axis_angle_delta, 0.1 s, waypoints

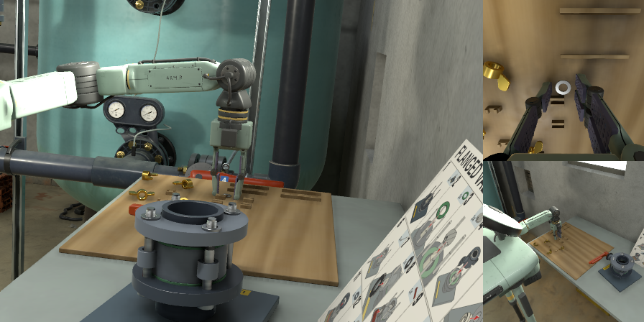R 682 291 28, 0 0 -100, 100 -1 0, 35. Base. Camera 827 -1082 376, -9 98 -20, 99 10 8

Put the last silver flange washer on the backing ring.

position: 0.0 0.0 -0.1; rotation: -0.19 0.02 0.98 0.8
base: 0.0 0.0 0.0
